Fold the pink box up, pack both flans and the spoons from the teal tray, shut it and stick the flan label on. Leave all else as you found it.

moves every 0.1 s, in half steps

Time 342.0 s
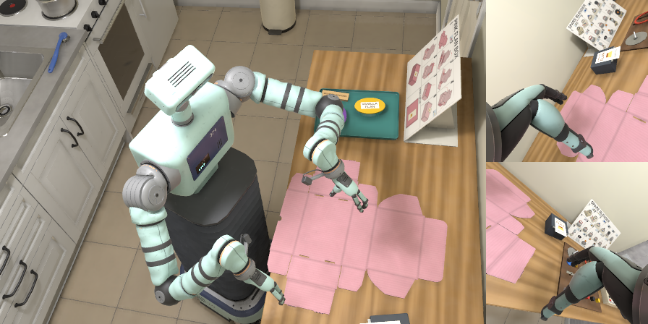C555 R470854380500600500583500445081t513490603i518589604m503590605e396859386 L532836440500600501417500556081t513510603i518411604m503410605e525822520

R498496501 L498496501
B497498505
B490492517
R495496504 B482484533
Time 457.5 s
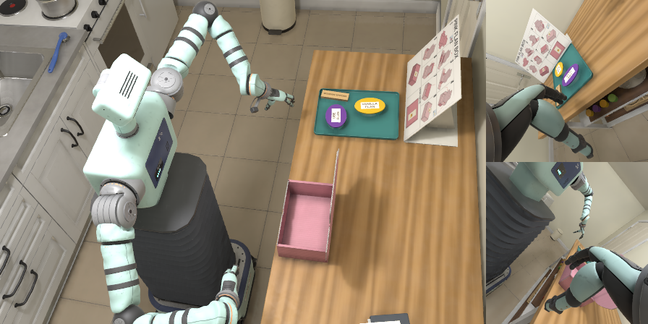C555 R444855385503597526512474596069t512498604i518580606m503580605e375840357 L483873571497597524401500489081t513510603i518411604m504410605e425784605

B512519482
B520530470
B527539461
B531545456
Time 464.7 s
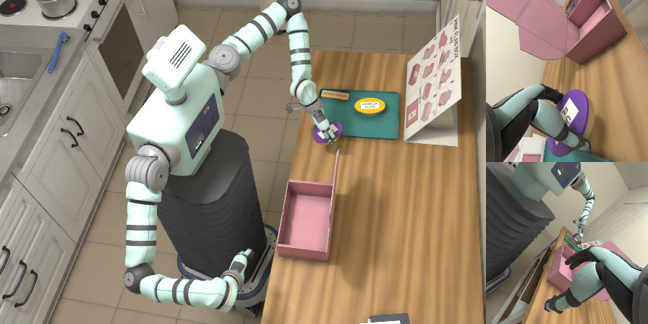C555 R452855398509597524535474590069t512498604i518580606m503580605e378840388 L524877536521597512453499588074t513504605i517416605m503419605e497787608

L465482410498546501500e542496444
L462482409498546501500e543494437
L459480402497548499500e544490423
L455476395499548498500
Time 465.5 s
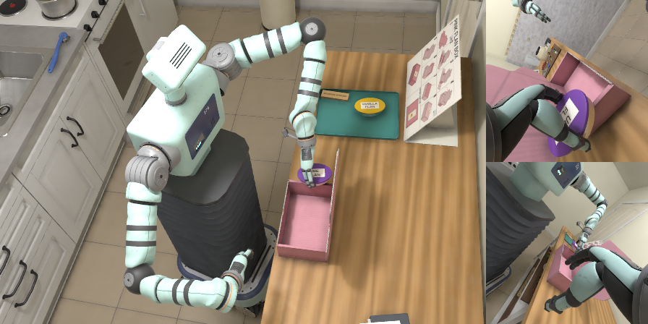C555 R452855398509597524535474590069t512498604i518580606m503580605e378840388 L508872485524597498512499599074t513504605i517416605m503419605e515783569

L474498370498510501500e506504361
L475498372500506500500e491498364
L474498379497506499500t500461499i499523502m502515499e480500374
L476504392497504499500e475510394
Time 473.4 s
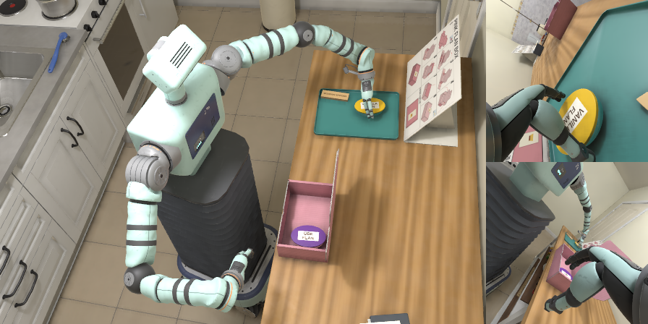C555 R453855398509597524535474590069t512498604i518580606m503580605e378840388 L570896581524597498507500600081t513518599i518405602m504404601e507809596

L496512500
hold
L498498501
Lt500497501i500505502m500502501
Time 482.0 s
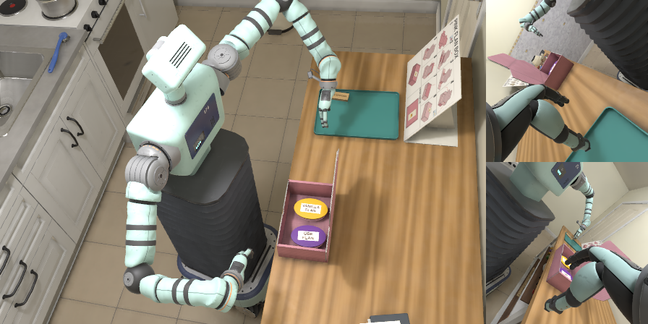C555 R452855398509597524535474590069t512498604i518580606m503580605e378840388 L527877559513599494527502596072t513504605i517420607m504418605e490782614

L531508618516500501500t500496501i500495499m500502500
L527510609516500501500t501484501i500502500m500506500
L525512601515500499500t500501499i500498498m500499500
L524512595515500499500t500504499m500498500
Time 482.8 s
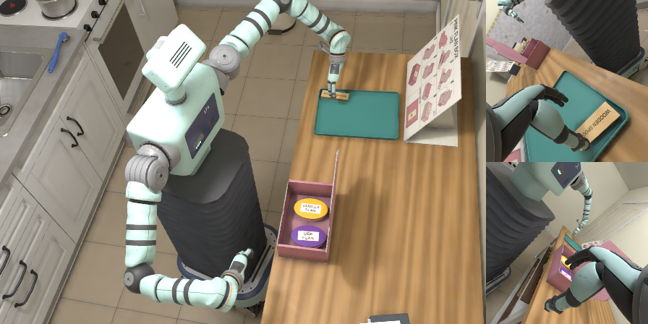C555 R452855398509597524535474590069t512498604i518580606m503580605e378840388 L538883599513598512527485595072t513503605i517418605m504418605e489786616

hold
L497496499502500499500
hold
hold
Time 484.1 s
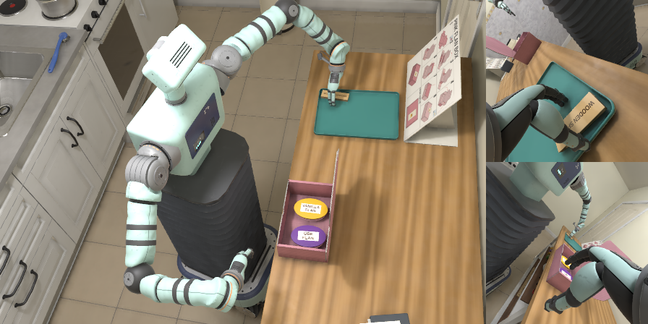C555 R452855398509597524535474590069t512498604i518580606m503580605e378840388 L538897601513598513527484595073t513504605i517418605m504418605e495795612

L496506502t500490500
Li501507501m500505501
L500504504t500497500i501508501m500505500
L500504504t500498500m500505500
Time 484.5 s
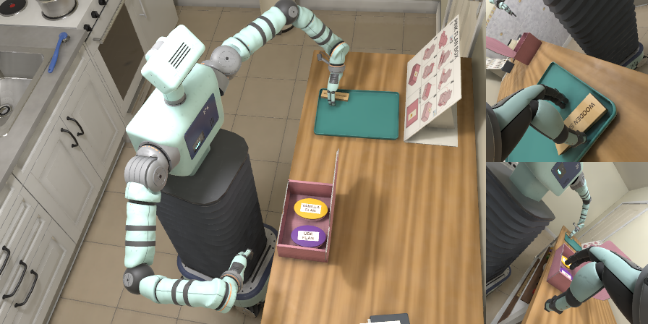C555 R452855398509597524535474590069t512498604i518580606m503580605e378840388 L538897600512598512527485595060t513495605i517421605m504425605e495796612

Lt500498500i501504501m500501500
Lt500486499i500511501m500503500
Lt501476497i500519500m500506499
Lt502473495i500523499m500509499
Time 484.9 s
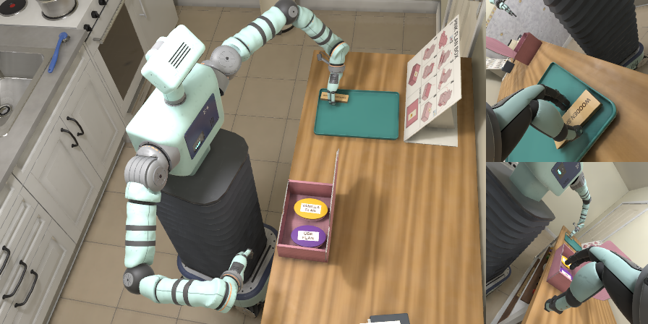C555 R452855398509597524535474590069t512498604i518580606m503580605e378840388 L537897600512598512527485595036t513479604i517431605m504430605e495796612

Lt500509500i501502500m500499500
Lt499518501i501494500m500497501
Lt499521501i501493500m500496501
Lt500510500i501493500
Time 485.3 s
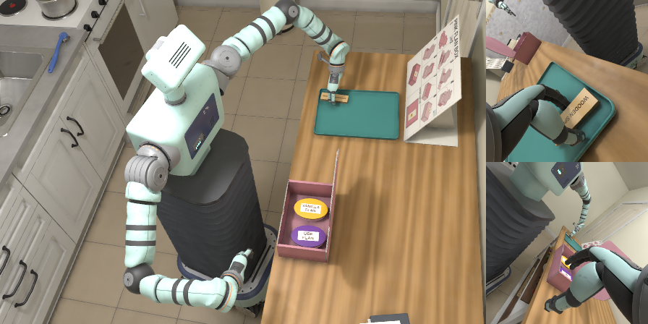C555 R452855398509597524535474590069t512498604i518580606m503580605e378840388 L538898601513598512527485595052t512494604i517432605m504429606e495795612

Lt500502500i501493500
Lt500498500i501493500
Li501492500
L498504501496502502500m500500499
L499506503488502503500i501491500
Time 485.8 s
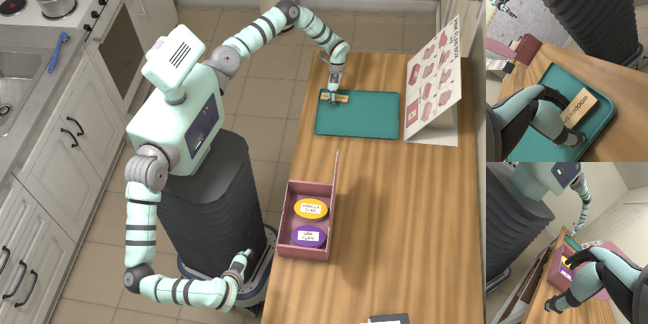C555 R452855398509597524535474590069t512498604i518580606m503580605e378840388 L538898601512599509528488595052t513494604i518429605m504428605e495796612

L499506503484502503500
L499506503482502504500
L499506503486502503500t500494500i500507500m500505500
L498502501494500501500t500488500i500512500m500511500
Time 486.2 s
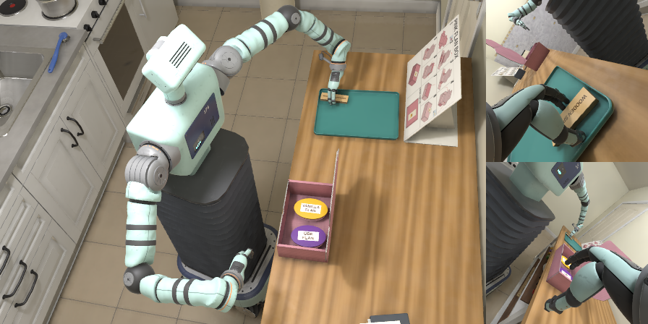C555 R452855398509597524535474590069t512498604i518580606m503580605e378840388 L538899601509600497529500596051t512492604i518426605m504431605e496802611

Lt500488500i500513500m500512500
L498500501500500500500t500489500i500512500m500511500
Lt501490500i500512500m500511500
L498502501t501502500i500512500m500499500
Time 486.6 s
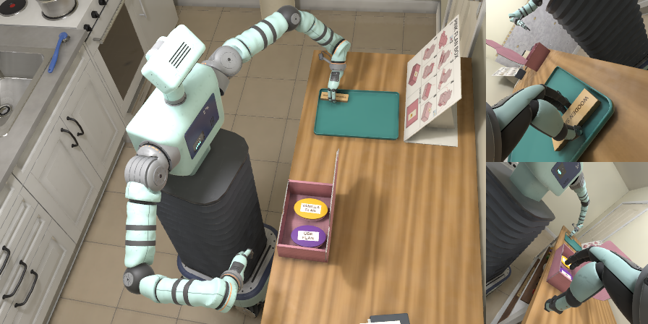C555 R452855398509597524535474590069t512498604i518580606m503580605e378840388 L538899601509600497529500596033t512484605i518438605m504440606e496802611

Lt501499499i500505500m500501499
Lt501485497i499506498m500505498
Lt502470491i499514495m500510497
Lt504462486i499521493m500513496
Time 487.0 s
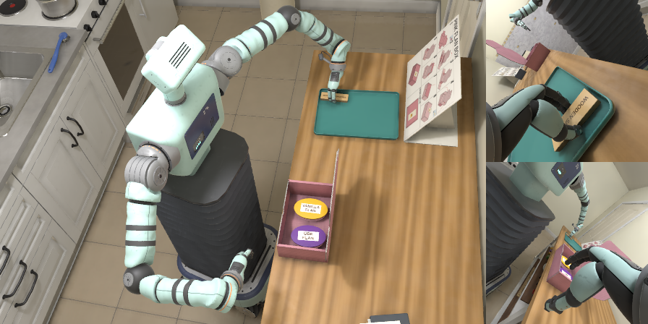C555 R452855398509597524535474590069t512498604i518580606m503580605e378840388 L538899600509600497529500596030t513483604i518440605m503441605e496802611

L499486503t503464486
L499460503i499522492m501514495
L498432501
L496414500
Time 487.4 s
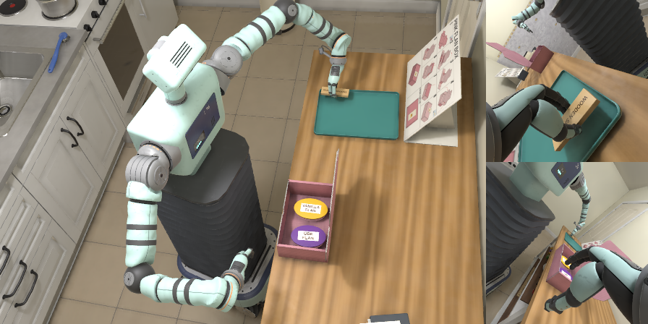C555 R453855398509597524535474590069t512498604i518580606m503580605e378840388 L538889601509600497529500596029t512482604i516440605m504441605e494796614

L495420494
L496446487
L498466474501502502500
L498472459501504502500
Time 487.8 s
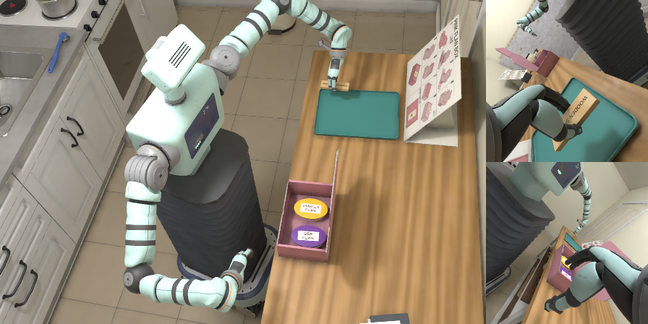C555 R452855398509597524535474590069t512498604i518580606m503580605e378840388 L537879598509600498530499596029t512482604i516441605m504441605e489788617

L496474442498504501500
L494476429498504501500
L492480415500504500500
L492482402500506500500
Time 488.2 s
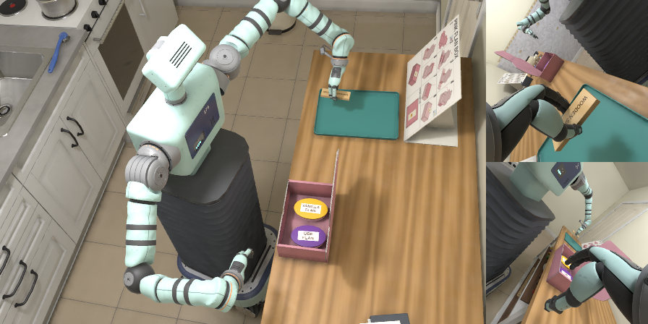C555 R452855398509597524535474590069t512498604i518580606m503580605e378840388 L537874579508600498533499594029t512482604i516441605m504441605e488785616

L494484392498508501500e526494476
L494486387498506501500e533494468
L494488383500506500500
L492492384500506500500
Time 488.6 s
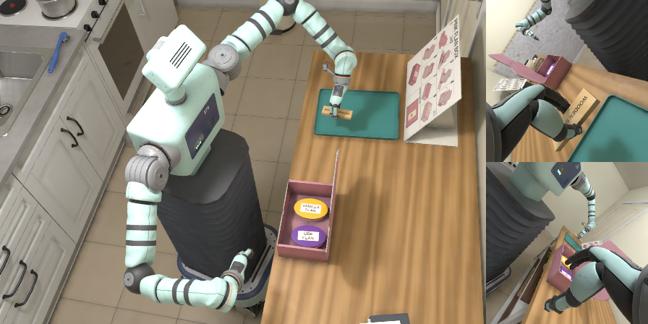C555 R452855398509597524535474590069t512498604i518580606m503580605e378840388 L536872557508600498537499593029t512482604i516441605m504441605e495784610

L493492385497506499500
L493492385497508499500
L490494385
L492496384500506500500
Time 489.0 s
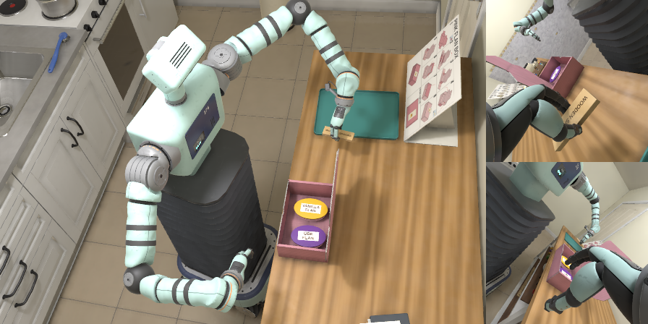C555 R452855398509597524535474590069t512498604i518580606m503580605e378840388 L534871528508600497542500591029t512482604i516441605m504441605e505785597

L494496411499506498500
L496496460
L497496495497500499500
hold
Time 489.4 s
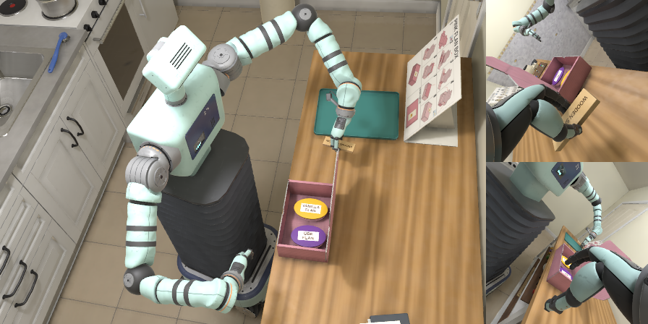C555 R452855398509597524535474590069t512498604i518580606m503580605e378840388 L534871519508600496544500590029t512482604i516441605m504441605e509785590

L498498505t502465486
hold
hold
L499498498
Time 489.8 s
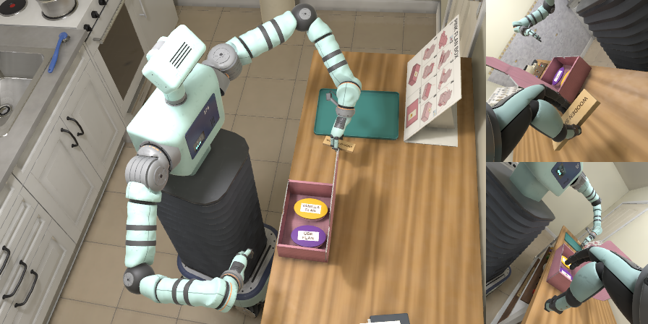C555 R452855398509597524535474590069t512498604i518580606m503580605e378840388 L534871519508600496544500590029t511482604i516441605m504441605e509785590

hold
L499498503
hold
hold
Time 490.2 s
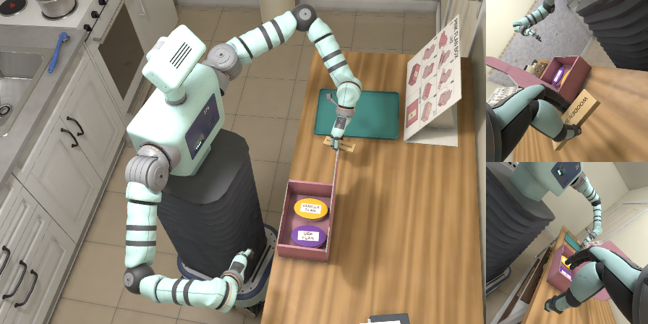C555 R452855398509597524535474590069t512498604i518580606m503580605e378840388 L534871519508600496544500590029t511482604i516441605m504441605e509785590

B500499501
B499491509
B498477524
B498463540
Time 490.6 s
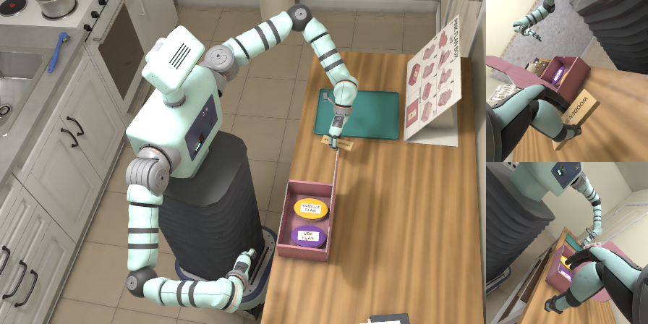C555 R455854397508597524532475591069t512498604i518580606m503580605e379840383 L532872521508600496541501591029t511482604i516441605m504441605e504785589

B498453551
B497448556
Lm500515494 B497448555
B497455548
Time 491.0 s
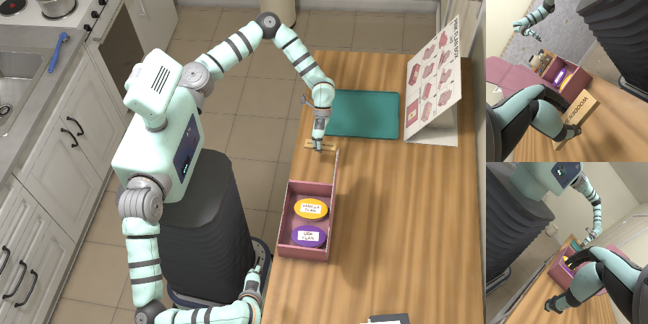C555 R462855383504597526515474595069t512498604i518580606m503580605e391840361 L516870519509600498524499597029t511482604i516441605m503441605e480785585

B498467536
B499483519
L503502514
hold
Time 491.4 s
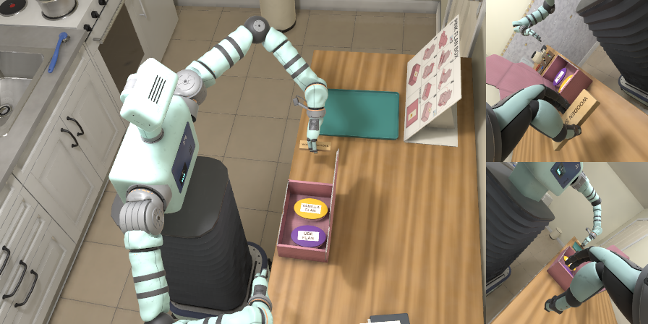C555 R466855381503597526510474596069t512498604i518580606m503580605e397840352 L513871519509600499519500598029t511482604i516441605m503441605e470786582

hold
hold
hold
hold
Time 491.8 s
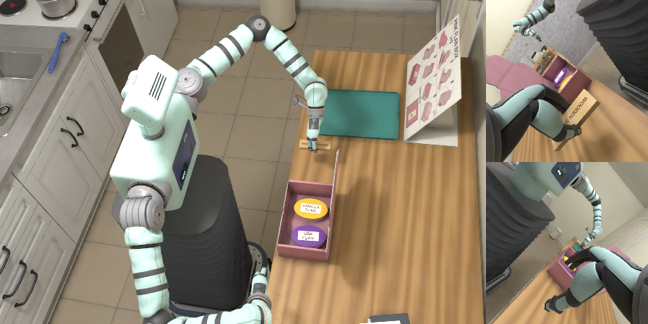C555 R465855382503597525510474596069t512498604i518580606m503580605e396840352 L512871520509600498519500598029t511482604i516441605m503441605e470785582

hold
hold
hold
L497498494
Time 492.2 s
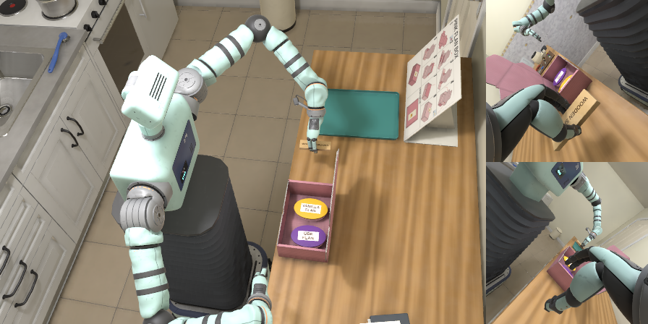C555 R466855382503597525510474596069t512498604i518580606m503580605e396840352 L513871520509600498519500598029t511482604i516441605m503441605e470785582

L492498447
L488500396
L484500373
L478502366
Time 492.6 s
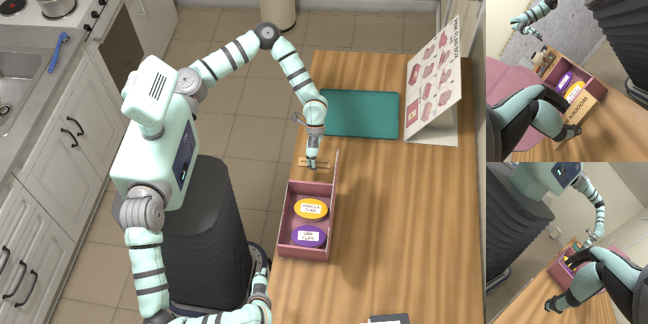C555 R466855382503597525510474596069t512498604i518580606m503580605e396840352 L510872498508600499519500598029t511482604i516441605m503441605e478785571

L475504368
L472508377
L477522401
L484542430
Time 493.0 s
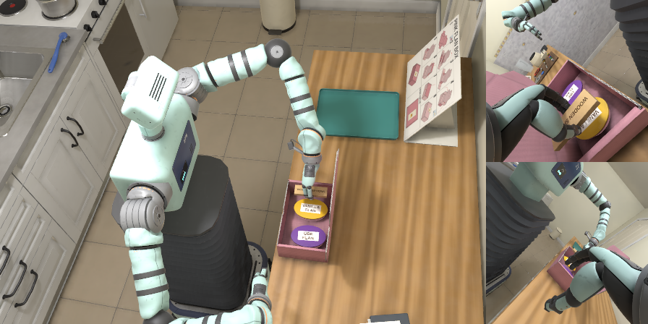C555 R465855381503597526510474596069t512498604i518580606m503580605e396840352 L505876473509600499519499598029t511482604i516441605m503441605e486785550

L492564461
L497576486
L498562500
L498538502t503473491i501517495m500511496
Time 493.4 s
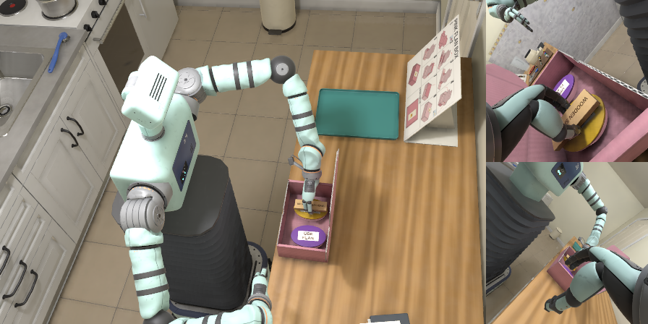C555 R466855382503597526510474596069t512498604i518580606m503580605e396840352 L505891469508600498519500598029t511482604i516441605m503441605e488796543

L498516502t501490498i501506499m500504499
Lt500501500i500499500m500499500
L496498503t500501500
Lt500501500i499498500m500498500
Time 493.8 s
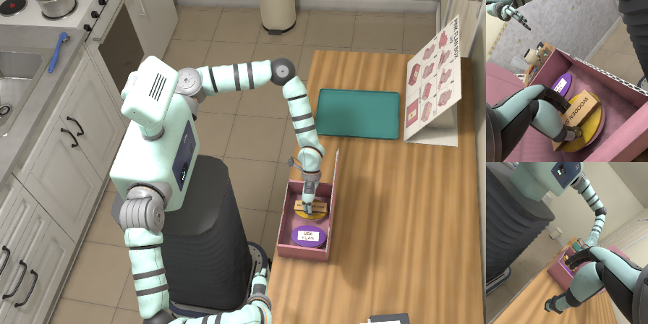C555 R465855381503597526510474596069t512498604i518580606m503580605e396840352 L505892469509600498519500598034t511486604i516439605m503439605e489799542

Lt500501500i499498500m500498500
Lt500505500i500494500m500494500
Lt501508500i501491500m501492500
Lt502505500i501493500m501494500
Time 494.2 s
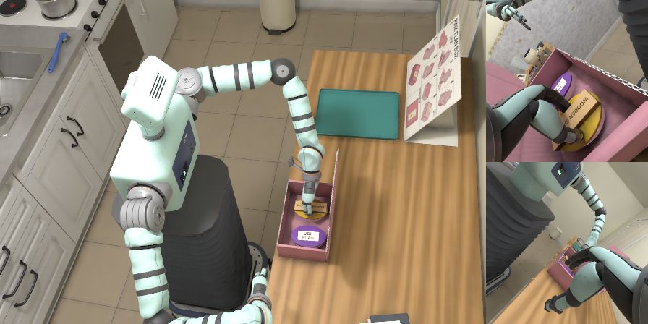C555 R466855381503597526510474596069t512498604i518580606m503580605e396840352 L505892469509600498519500598046t511491605i517432605m503432605e489799542

Lt502502500i501497500
Lt501499500i501501500
Li501501500
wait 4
L496496503
hold
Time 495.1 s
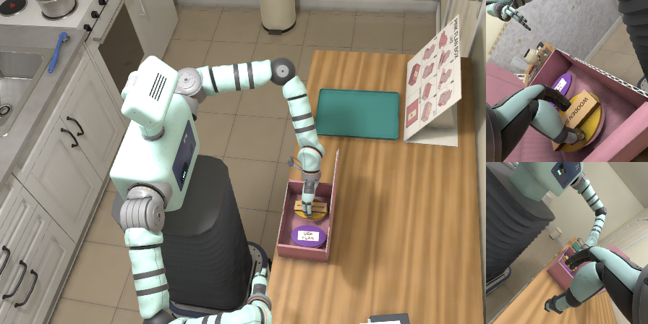C555 R466855381503597526510474596069t512498604i518580606m503580605e396840352 L505892469509600498519500598047t513491605i518431605m504431605e489798542

hold
hold
L498466502t500505500i500495500m500495500
L498438502498500498500
L494432513487498486500t500504500
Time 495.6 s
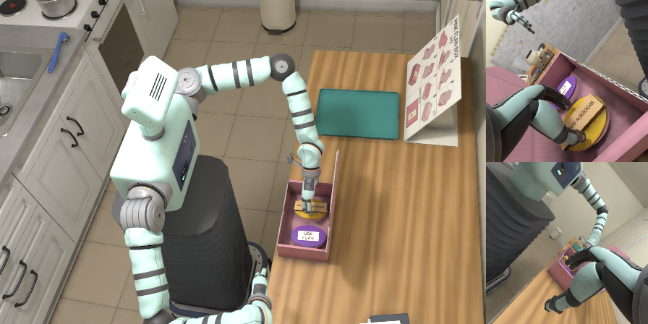C555 R466855381503597526510474596069t512498604i518580606m503580605e396840352 L505885469510600498519501598053t513494605i518428605m504428605e488793544

L488434525477498476500
L484436536469498477500
L486438545466500484500
L493440560468506494500
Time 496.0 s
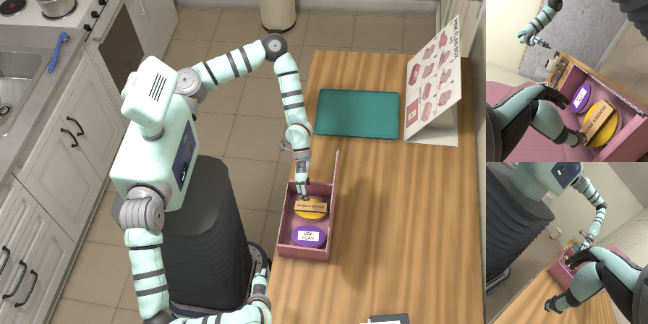C555 R465855381503597526510474596069t512498604i518580606m503580605e396840352 L503871475525594477519518597056t512495605i518426605m504426605e482789563

L498442576474512501500
L502446593476516505500
R505496507500500498500t500503500i500498499m500497500 L505448599479520506500t500499500i500501500
R539486543500500488500t500505500i500499500m500498500 L515450587489516506500t500495500i500504500m500502500
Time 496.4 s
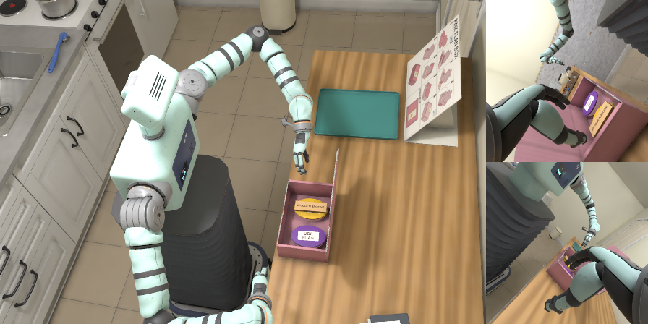C555 R466854382503597526510474596068t512499604i518579605m503579605e397840353 L503859493519589459529535589056t512495605i518426605m504426605e466801588

R572478580501498475500t501512501i500494501m500496500 L523456569499510506500t500498500i500502500
R588476585501494473500t500504500i500495500m500496500e587536548 L533462557507510505500t500496500i500503500
R586478575499492476500t500508500i500493500 L538466548511512502500t501491500i500506500m500504500
R578482554498490480500t499500500i500501500 L538474538512514500500t500499500i500501500m500501500
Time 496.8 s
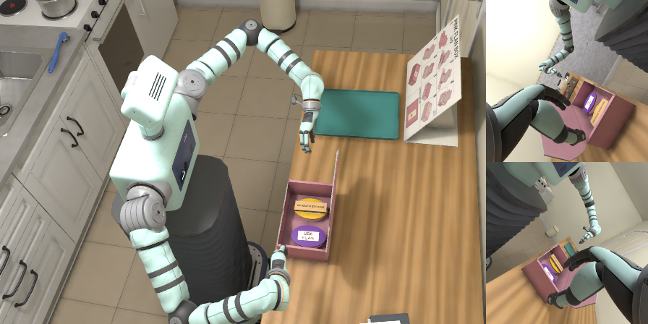C555 R484850399519595526502473596054t513507605i518573605m503575605e414846361 L509851507514591461535533588048t513490605i518431605m504428605e463796590

R570486533497486484500t500501500i500498500m500496500 L537482525516516497500m500501500
R561492511486480489500t500506500i500495500m500497500 L541490512523520492500
R557498491472474491500t501514499i500489499m500496500 L545496503532524486500
R554500484458470494500t500499500i500499500m500499500 L550498496541530480500
